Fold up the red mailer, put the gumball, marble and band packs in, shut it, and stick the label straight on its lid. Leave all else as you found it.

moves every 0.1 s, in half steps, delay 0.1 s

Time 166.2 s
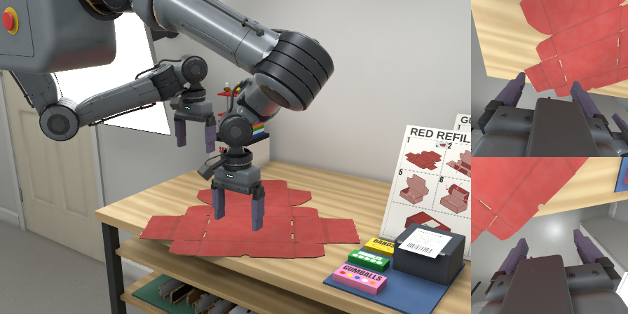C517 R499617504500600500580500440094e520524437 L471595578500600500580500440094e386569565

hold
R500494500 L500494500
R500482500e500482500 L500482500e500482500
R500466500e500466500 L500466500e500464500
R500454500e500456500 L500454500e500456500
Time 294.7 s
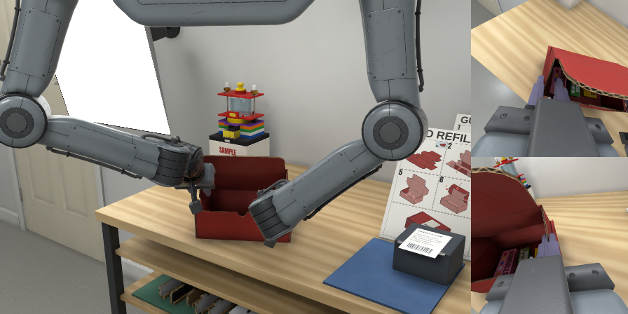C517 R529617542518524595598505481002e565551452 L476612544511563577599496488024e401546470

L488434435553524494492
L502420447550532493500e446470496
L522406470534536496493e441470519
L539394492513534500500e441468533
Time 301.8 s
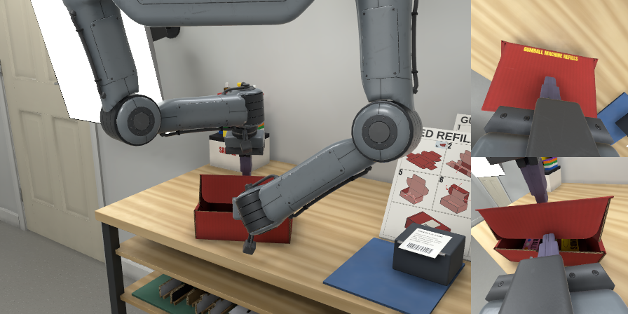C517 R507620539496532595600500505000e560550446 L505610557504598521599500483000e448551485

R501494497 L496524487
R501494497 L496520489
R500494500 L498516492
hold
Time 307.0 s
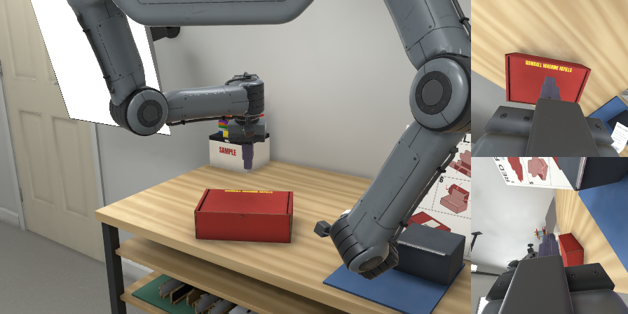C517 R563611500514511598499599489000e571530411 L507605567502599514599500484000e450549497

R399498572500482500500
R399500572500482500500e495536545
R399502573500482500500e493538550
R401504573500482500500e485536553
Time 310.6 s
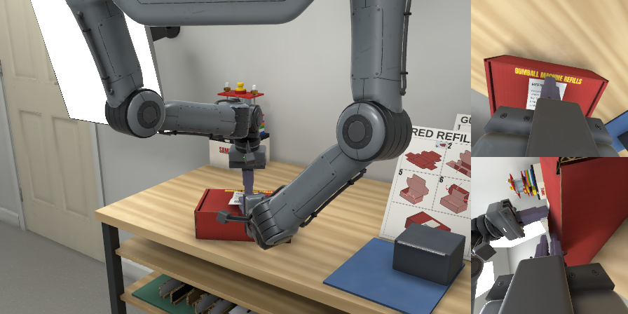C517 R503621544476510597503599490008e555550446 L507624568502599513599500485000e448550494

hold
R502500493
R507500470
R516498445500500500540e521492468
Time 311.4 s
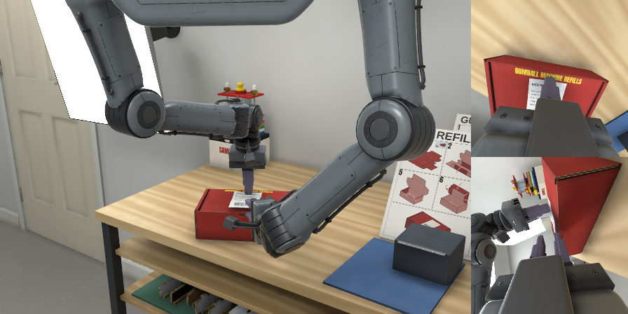C517 R507619531476511597503599490021e562546435 L507624568502599513599500485000e448550494

R564464436 L495492464
R558468444 L493502452
R543476455 L494514462
R528484470 L497518484
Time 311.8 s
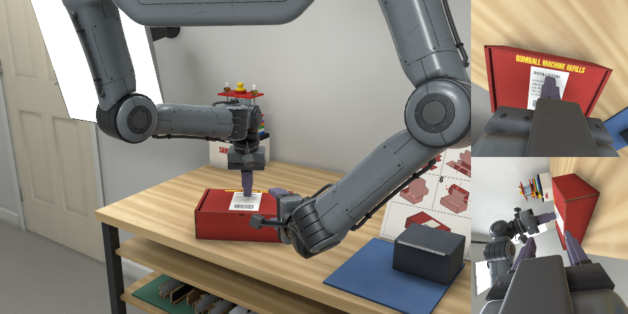C517 R522611514476511596503599489060e576538423 L506623561502599514599500485000e444551490

R515490489 L499512498
L499512496
L497500490
L495490478
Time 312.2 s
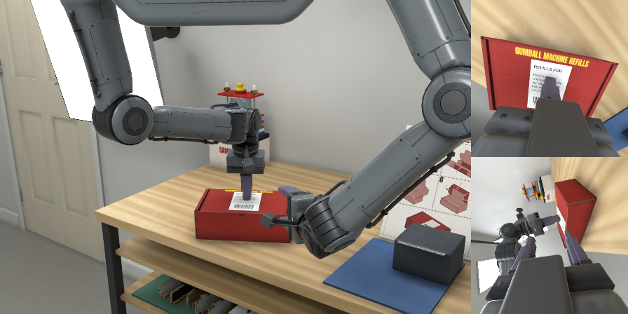C517 R525608510476511596503599489060e579535421 L505624559502599514599500485000e443552488

L494490462
R500500500 L493502452
L495514464
L500518485
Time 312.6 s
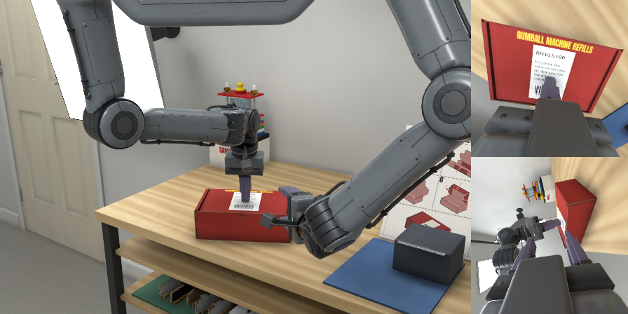C517 R525608510476511596503599489060e579535421 L504623553502599514599500485000e439552485

L502512499
L501514497
hold
hold
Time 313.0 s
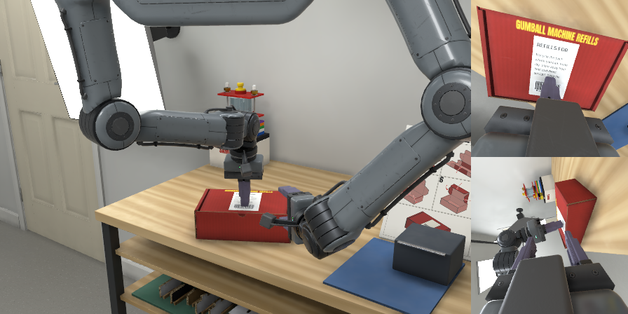C517 R525608510476511596503599490060e579535421 L504625549502599514599500485000e438552483

L492484496500500500540
L479454492500500500540
L447438485502500499540
L417440476500500500540
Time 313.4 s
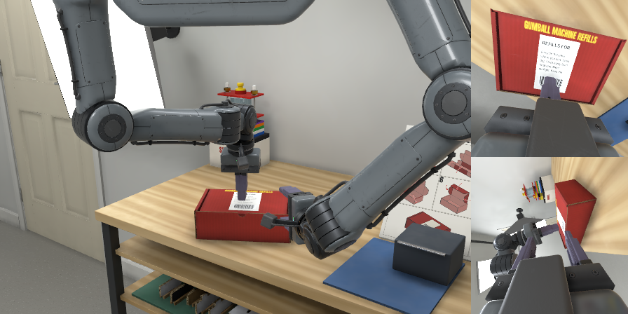C517 R526608510476511596503599489060e579535421 L500618548502599514599500485000e434553483

L401446470500500500540
L401448470500500500540
L408452472500500500528
L419458475
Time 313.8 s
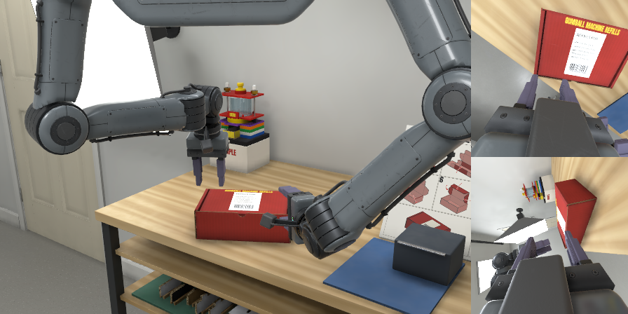C517 R525608510476511596503599489060e579535421 L482608543502599514599500485046e416551475

L437468480
L456478487
L477488495
hold
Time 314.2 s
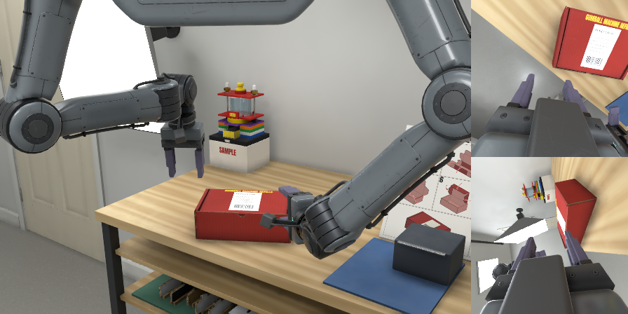C517 R525608510476511596503599489060e579535421 L467600538502599514599500485060e406547466

L498500501
hold
hold
hold
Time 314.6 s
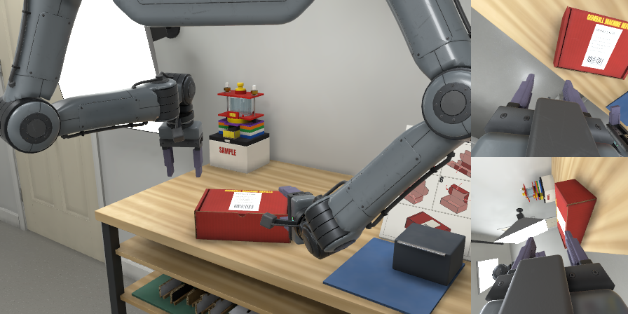C517 R525608510476511596503599489060e579535421 L467599538502599514599500485060e405547466

hold
hold
hold
hold
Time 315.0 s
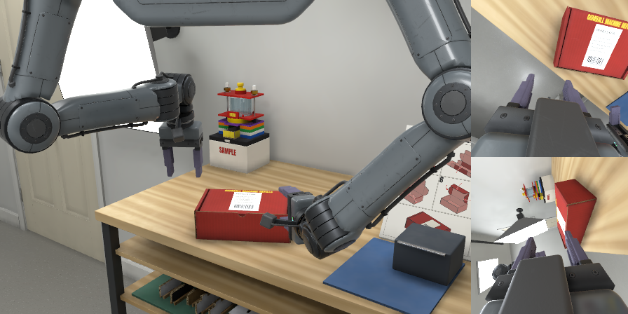C517 R525608510476511596503599489060e579535421 L467600538502599514599500485060e405547466

done
